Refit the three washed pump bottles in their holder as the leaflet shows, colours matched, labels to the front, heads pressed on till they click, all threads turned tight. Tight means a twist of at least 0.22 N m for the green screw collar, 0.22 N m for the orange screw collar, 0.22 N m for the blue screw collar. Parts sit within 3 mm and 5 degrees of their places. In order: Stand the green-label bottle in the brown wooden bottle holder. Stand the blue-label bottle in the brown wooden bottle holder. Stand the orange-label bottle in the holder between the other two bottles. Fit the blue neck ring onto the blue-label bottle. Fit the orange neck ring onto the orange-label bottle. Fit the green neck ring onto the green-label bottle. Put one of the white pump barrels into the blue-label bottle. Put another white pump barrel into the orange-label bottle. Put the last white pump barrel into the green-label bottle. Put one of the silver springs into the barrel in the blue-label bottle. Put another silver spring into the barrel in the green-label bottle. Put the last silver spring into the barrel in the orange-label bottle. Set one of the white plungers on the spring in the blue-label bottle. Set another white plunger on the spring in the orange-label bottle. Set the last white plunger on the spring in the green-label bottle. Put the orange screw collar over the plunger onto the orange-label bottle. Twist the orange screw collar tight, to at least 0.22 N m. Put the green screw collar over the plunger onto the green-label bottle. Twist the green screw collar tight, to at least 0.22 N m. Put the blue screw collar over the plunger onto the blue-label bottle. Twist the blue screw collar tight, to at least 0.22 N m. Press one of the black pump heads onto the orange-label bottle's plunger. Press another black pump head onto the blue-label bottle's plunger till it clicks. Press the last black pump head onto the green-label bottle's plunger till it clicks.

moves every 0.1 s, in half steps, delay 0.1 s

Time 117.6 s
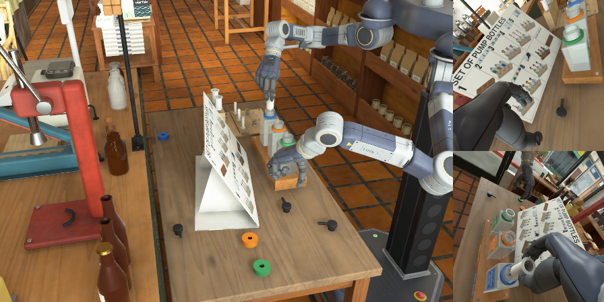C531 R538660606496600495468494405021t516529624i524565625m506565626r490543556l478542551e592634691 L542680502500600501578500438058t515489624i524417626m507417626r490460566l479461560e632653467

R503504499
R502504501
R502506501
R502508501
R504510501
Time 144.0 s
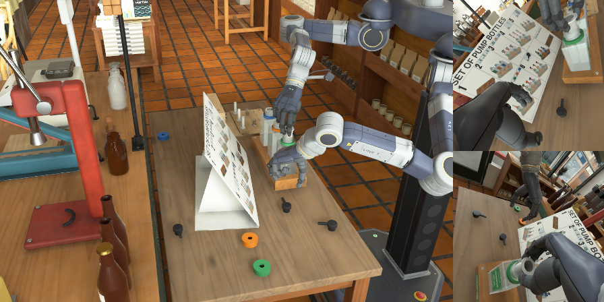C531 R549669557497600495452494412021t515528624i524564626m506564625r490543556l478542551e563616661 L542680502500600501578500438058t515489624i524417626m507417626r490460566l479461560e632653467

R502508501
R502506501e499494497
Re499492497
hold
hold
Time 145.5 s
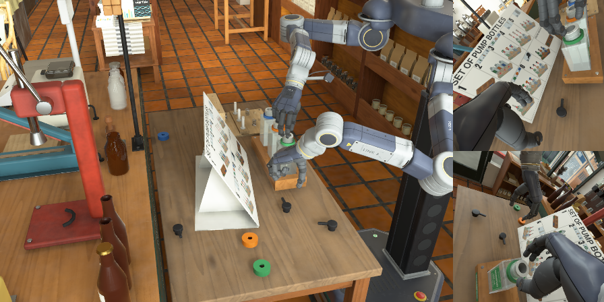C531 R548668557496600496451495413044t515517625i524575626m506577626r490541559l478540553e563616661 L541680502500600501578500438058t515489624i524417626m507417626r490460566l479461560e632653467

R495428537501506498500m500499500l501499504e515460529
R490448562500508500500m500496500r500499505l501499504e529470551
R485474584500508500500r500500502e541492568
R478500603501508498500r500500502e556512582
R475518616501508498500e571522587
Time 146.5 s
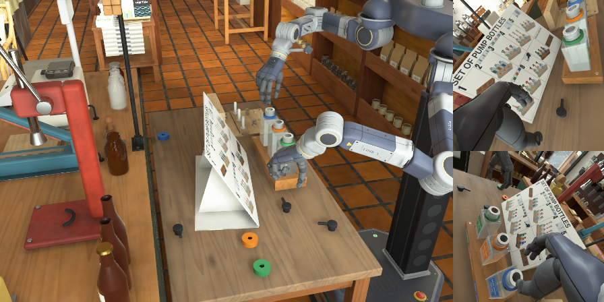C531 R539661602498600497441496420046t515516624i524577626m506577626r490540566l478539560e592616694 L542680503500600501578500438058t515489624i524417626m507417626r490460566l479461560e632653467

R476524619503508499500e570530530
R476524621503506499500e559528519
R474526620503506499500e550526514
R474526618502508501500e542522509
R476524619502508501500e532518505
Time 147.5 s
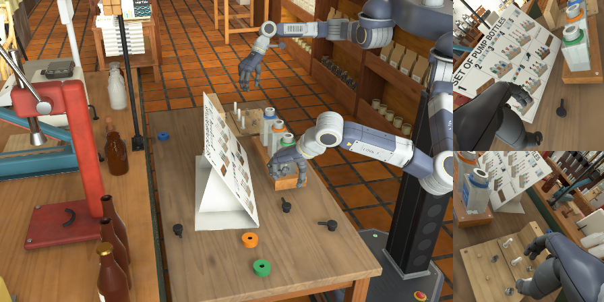C531 R524679671500600499429499430046t515516624i524577626m506577626r490540566l478539560e617629702 L542680503500600501578500438058t515489624i524417626m507417626r490460566l479461560e632653467

R493582544503508499500e490536488
R497570520e493530489
R500552506502504501500
R502526501
R503506499
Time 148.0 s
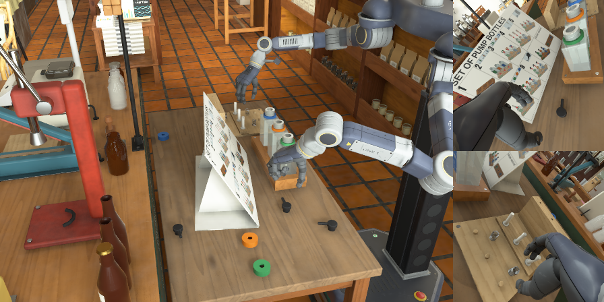C531 R522697680500600500425500434046t515516624i524577626m506577626r490540566l478539560e616639699 L541680503500600501578500438058t515489624i524417626m507417626r490460566l479461560e632653467

hold
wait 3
R501498496
hold
hold
hold
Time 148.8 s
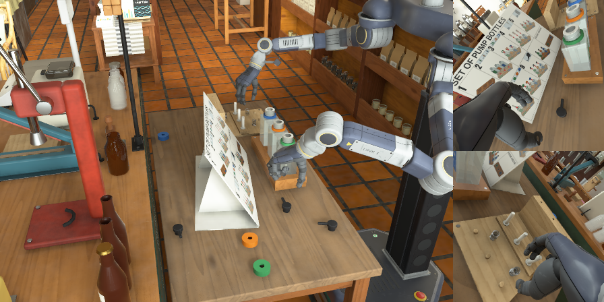C531 R522698679500600500425500434046t515516624i524577626m506577626r490540566l478539560e616639699 L542680503500600501578500438058t515489624i524417626m507417626r490460566l479461560e632653467

Rt500505500i500494500m500494500
hold
Rt500505500i500494500m500494500
Rt500504500i500496500
Rt500502499m500498499
Rt500507499i499496499m500496499r500500498l500501498
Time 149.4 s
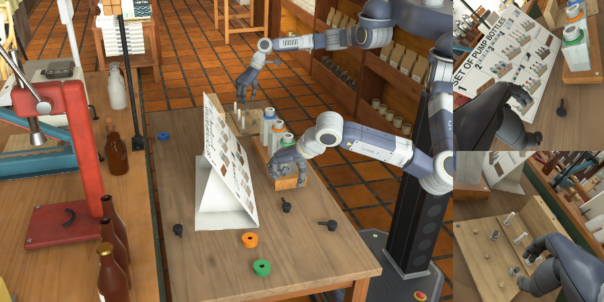C531 R522698679500600500425500434034t515522625i524570626m506570626r490540566l478539560e616639699 L542680503500600501578500438058t515489624i524417626m507417626r490460566l479461560e632653467

R503504499t500502500i499500500m500499500r500499500l501500500
R503518499i500501500
R500532500r500500501l500500501
R500538500
R501536498
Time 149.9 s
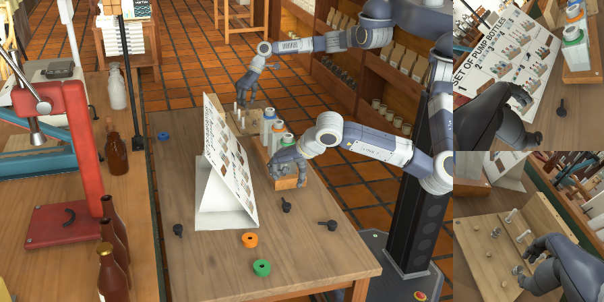C531 R522703679500600500425500434029t515525624i524569626m506569625r490540566l479539560e616641698 L542680503500600501578500438058t515489624i524417626m507417626r490460566l479461560e632653467

R503530499
R502518501
R503506499
hold
R503498499
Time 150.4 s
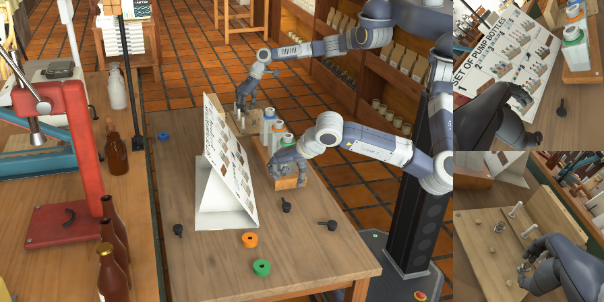C531 R522709679500600500425500434029t515525624i524569626m506569625r490540566l478539560e615645696 L542680503500600501578500438058t515489624i524417626m507417626r490460566l479461560e632653467

hold
Rt500508500i500491500m500492500
R502498501t500503500i500498500m500499500
Rt500507499i499496499m500496499r500500498l501500498
Rt500504500i500494500m500495500r499500500l501500500
Ri500495500m500495500r500500501
Rt499502500i500495500m500496500r500500501l500500501
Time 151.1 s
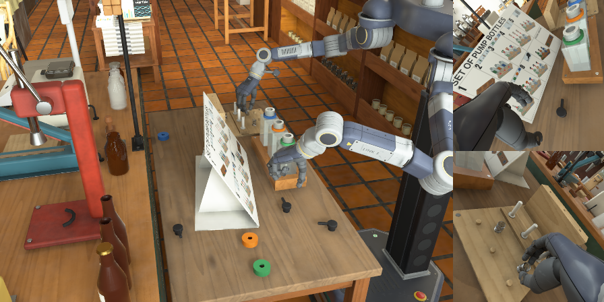C531 R522709679500600500425500434017t516532624i523563625m506563625r490540565l479539559e615645696 L542680503500600501578500438058t515489624i524417626m507417626r490460566l479461560e632653467

Ri500499499m500499499
Rt500505498i499497499m500498499r500500498l500500499
Rt501510497i499496498m500496498r500500497l500500497
Rt501511497i499495499r500500497l501500497
Rm500495498r500500497
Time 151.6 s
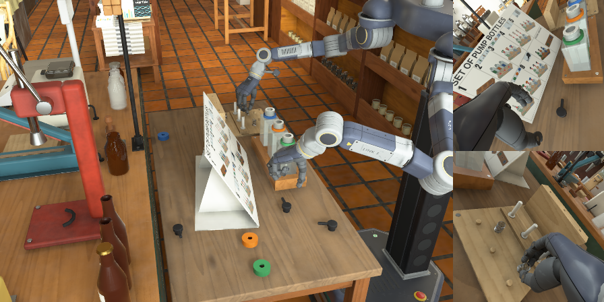C531 R522709679500600500425500434012t515533624i524560625m506561625r490540565l479539559e615645696 L542680503500600501578500438058t515489624i524417626m507417626r490460566l479461560e632653467

Rr500500497l501501497
R503486499t501509497i499494498r500500497e496488505
R503464499r500500497l500500498e498476510
R501444498500498500500r500500497l500500498e500470513
R502430494500496500500
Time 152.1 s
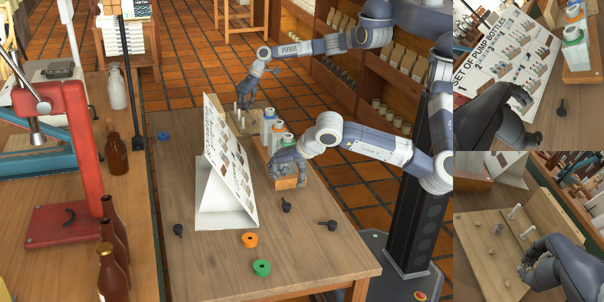C531 R522705679500600500425500434011t515534624i524559625m506560625r490540560l479540554e615643697 L541680503500600501578500438058t515489624i524417626m507417626r490460566l479461560e632652467

R508432477500492500500
R513446453500488500500r500501498l500501498
R517456430500486500500e498480506
R522454410500484500500e494476506
R527452397500480500500r499501499l500501499e488478504
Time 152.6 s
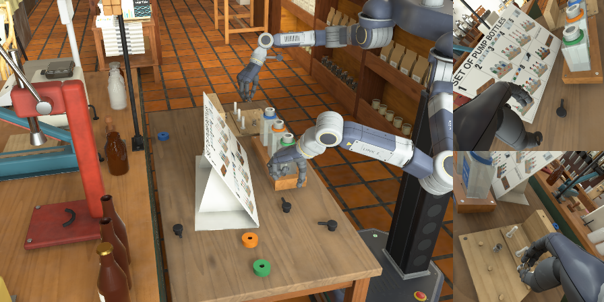C531 R524689670500600500431500428011t515534624i524559625m506560625r490541557l478541552e616636700 L542680503500600501578500438058t515489624i524417626m507417626r490460566l479461560e632652467

R528452393500480500500e478478501
R526452392498480499500e471478498
R527452391498480499500r500502500e463476495
R527452391500480500500e456474493
R526452392500480500500e449474488
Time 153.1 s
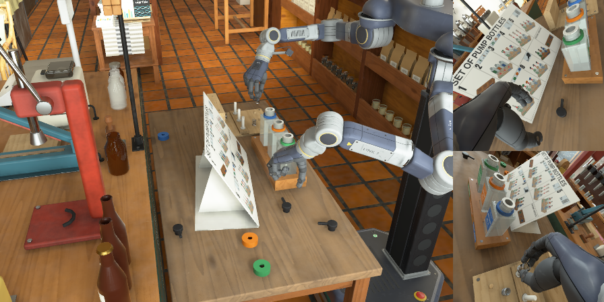C531 R531676640500600500446500416011t515534624i524559625m506560625r490542556l478542551e610629701 L542680503500600501578500438058t515489624i524417626m507417626r490460566l479461560e632652467

R527452395498480499500e443474482
R525454401498482499500e440476476
R522460414500484500500e445476476
R519470430500488500500e453480477
R513486452497490501500e470494483
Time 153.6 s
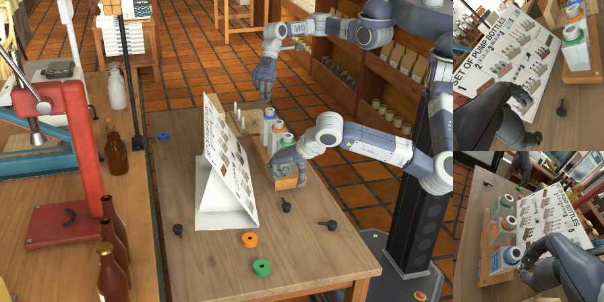C531 R537664613500600501462501408011t515534624i524559625m506560625r490543556l478542551e595621696 L542680502500600501578500438058t515489624i524417626m507417626r490460566l479461560e632653467

R508508471497490501500
R505516487
R503508497500498500500
hold
hold
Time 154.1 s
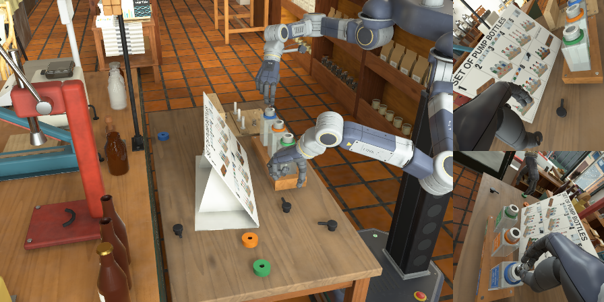C531 R539664605500600500468500405011t515534624i524559625m506560625r490543556l478542551e590621693 L542680503500600501578500438058t515489624i524417626m507417626r490460566l479461560e632652467

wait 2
R502500501
hold
R503500503
hold
R502500501
hold
R502500501498500499500
